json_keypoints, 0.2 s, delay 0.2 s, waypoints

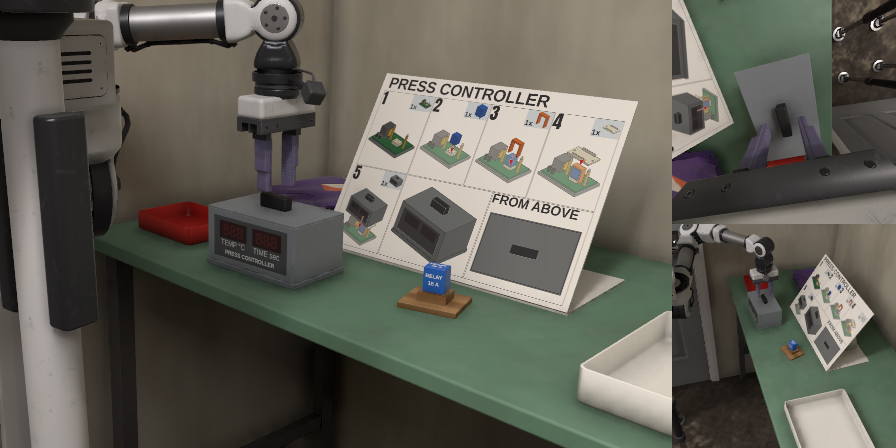R 613 12 132, 1 0 -100, -100 6 -1, 39. Base. Camera -283 -717 394, 79 55 -27, 58 -81 4
{"arm": {"points": [612.1, 12.1, 252.4, 642.9, 10.0, 132.7, 583.8, 13.4, 132.1]}, "base": [0.0, 0.0, 0.000]}

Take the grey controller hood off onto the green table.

{"arm": {"points": [612.0, 12.2, 228.4, 642.9, 10.0, 108.8, 583.8, 13.4, 108.1]}}
